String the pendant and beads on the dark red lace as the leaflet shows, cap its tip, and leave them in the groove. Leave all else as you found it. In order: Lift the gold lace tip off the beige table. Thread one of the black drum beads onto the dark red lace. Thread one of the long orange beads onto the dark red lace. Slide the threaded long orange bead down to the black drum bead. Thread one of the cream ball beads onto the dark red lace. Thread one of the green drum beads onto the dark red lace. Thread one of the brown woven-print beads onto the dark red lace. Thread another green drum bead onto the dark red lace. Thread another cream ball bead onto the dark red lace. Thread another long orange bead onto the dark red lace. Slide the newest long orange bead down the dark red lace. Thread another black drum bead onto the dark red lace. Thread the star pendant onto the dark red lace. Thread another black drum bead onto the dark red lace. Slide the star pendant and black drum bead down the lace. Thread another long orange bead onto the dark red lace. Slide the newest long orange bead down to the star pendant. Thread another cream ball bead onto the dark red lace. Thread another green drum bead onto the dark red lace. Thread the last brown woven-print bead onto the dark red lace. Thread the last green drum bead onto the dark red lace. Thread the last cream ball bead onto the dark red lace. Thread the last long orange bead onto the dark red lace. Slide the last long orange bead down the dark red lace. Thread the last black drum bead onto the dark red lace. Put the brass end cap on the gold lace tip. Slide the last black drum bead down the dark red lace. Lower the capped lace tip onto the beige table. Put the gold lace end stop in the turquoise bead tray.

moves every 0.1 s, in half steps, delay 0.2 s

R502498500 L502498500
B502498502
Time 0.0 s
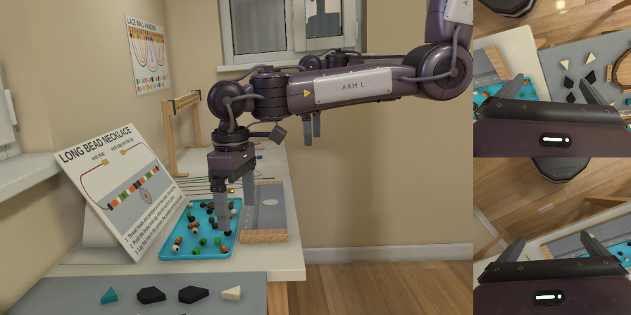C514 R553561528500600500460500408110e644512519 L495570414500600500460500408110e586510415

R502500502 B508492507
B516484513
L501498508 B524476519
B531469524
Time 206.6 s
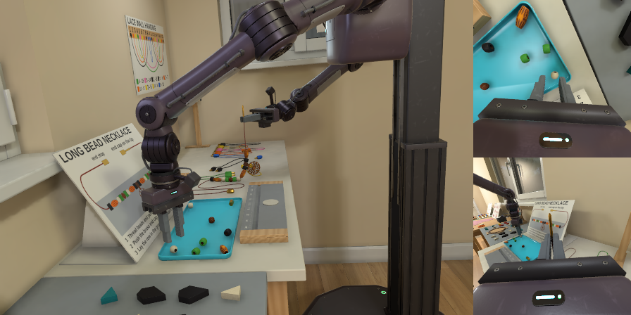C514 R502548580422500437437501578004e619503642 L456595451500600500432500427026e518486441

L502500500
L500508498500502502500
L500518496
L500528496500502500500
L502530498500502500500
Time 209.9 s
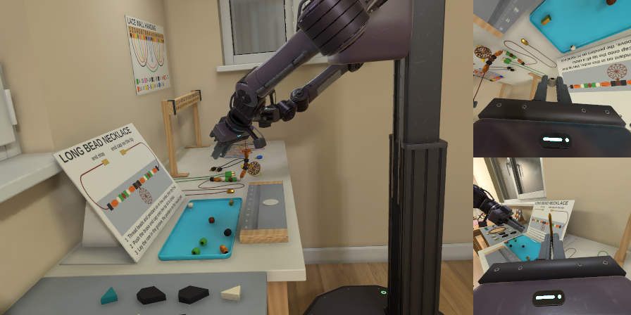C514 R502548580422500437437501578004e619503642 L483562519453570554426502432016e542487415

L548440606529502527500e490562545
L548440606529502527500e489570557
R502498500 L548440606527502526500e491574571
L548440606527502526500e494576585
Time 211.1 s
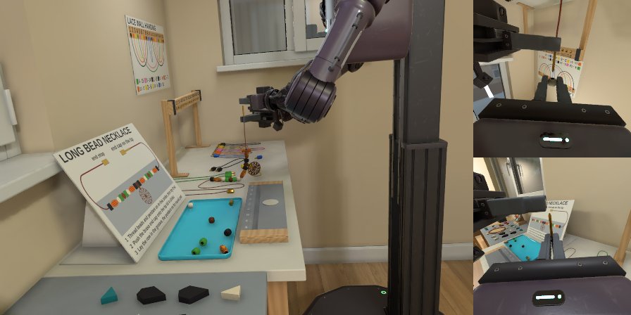C514 R502548581422500437437501578004e619503642 L504531582436501577423500436016e539521454

hold
hold
hold
L502498498
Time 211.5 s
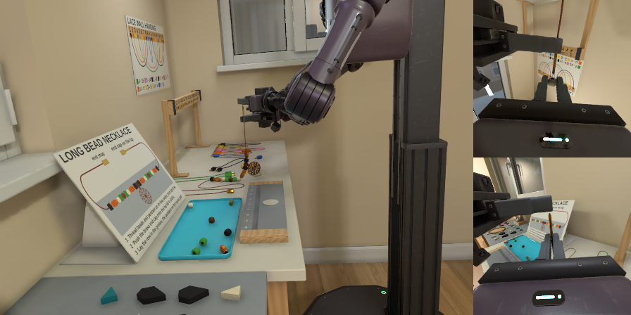C514 R502548580422500437437501578004e619503642 L503531583436500577423500436016e539521456

L502498496
hold
L500500496
hold
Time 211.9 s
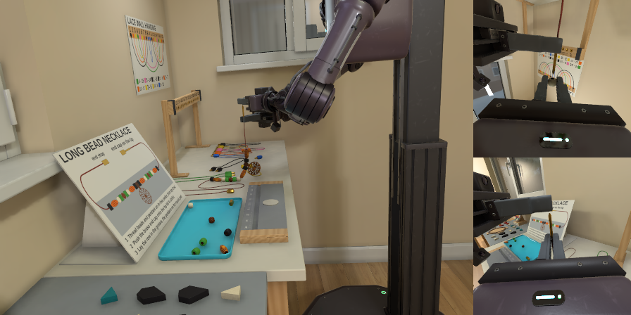C514 R502548580422500437437501578004e619503642 L503531583436500577423500436016e539521455

L502498498
hold
L502502500
L502508502
L502512502
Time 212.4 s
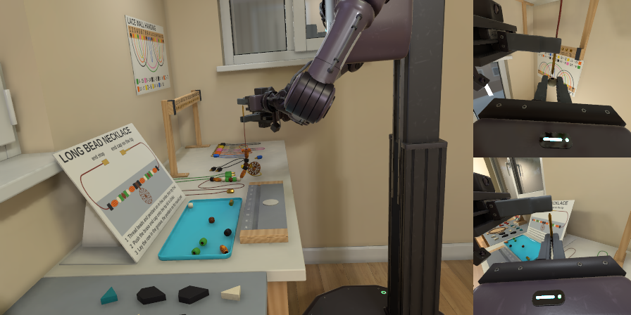C514 R502548580422500437437501578004e619503642 L502531583436500577423500436016e539521455

L502516500
L502516496
L502514496
L502508498
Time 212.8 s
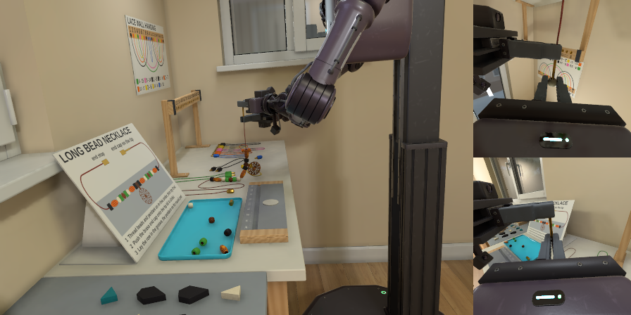C514 R502548580422500437437501578004e619503642 L502534584436500577423500436016e540522456

L502502498
L502500498
hold
L502498498500500500510
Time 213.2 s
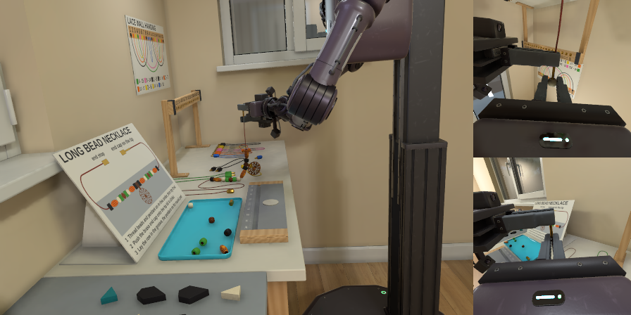C514 R502548580422500437437501578004e619503642 L502537583436500577423500436016e540522457

L502498498500500502506
hold
hold
hold
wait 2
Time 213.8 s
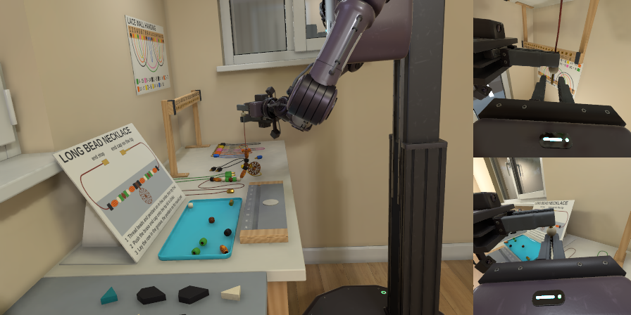C514 R502548580422500437437501578004e619503642 L502537583436499577423500436022e540522457

L509498489496502498504
L518500476492504497500
L524508455486508497500e489474451
L522518436480512496500e485458429
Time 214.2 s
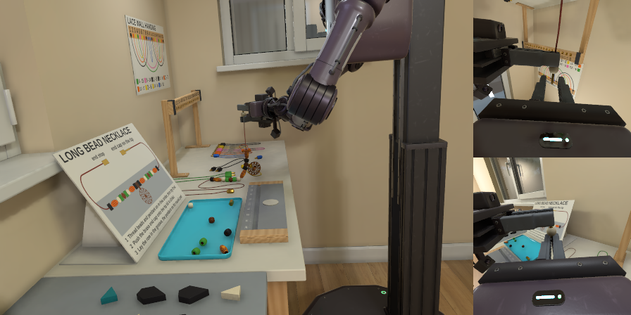C514 R502548580422500437437501578004e619503642 L503537583437501577423499437022e540522455

L500534416471514495500e485436407
L478550400463518494500e486416397
L467556389457520492500e490402398
L465560383455522490500e499400412
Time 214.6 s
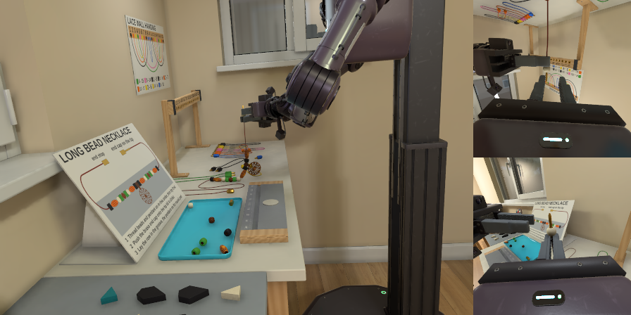C514 R502548580422500437437501578004e619503642 L506541569443515581418492444026e538513440

L464562379455522490500e505406429
L466562377455522490500e509418445
L466562377455522488500e506434463
L464562377455522488500e502448478
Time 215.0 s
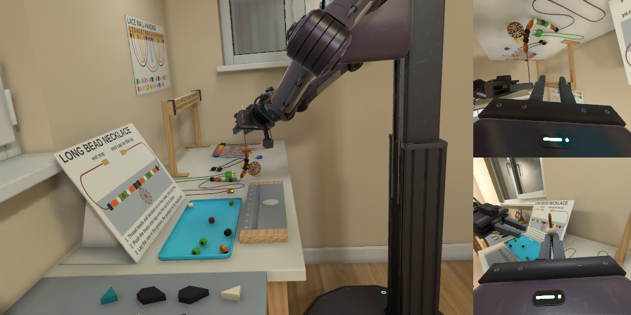C514 R502548580422500437437501578004e619503642 L498554544458545579409482462026e538492420

L464560375455522490500e495458488
L464560373455522490500
L464558373455522490500
L464558373453522491500
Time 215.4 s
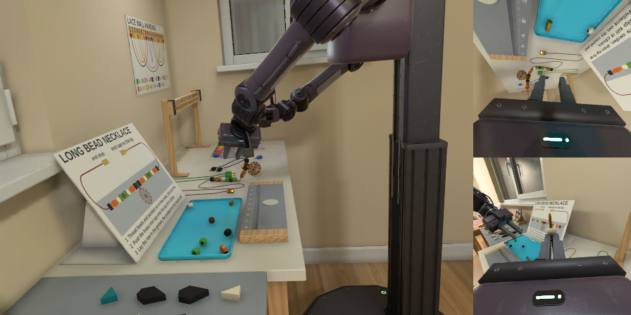C514 R502548580422500437437501578004e619503642 L490568517474572564403479484026e539480414

L464558373453522491500
L464554373455522490500e455490534
L464552377455520490500e452492541
L467548385457518492500e454500545
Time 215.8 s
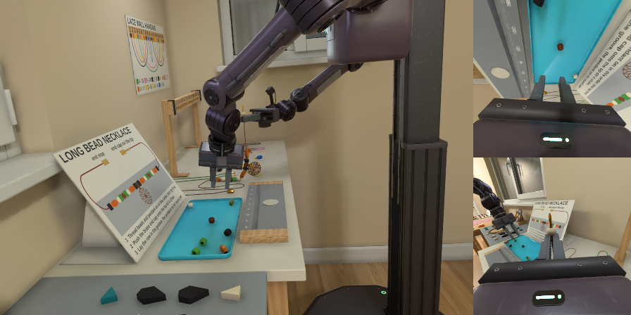C514 R502548580422500437437501578004e619503642 L482581489489592539401485507026e534477417

L473538406465516493500
L479526428473512495500
L485518447482510496500
L488512463486506499500
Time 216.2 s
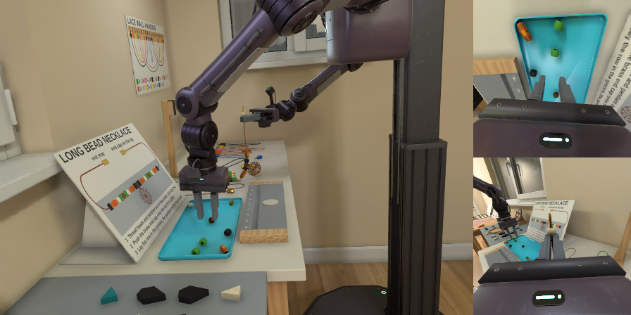C514 R502548580422500437437501578004e619503642 L474592464498599511403496524026e525476425

L496508482
L502502496498502500500
hold
L500498500
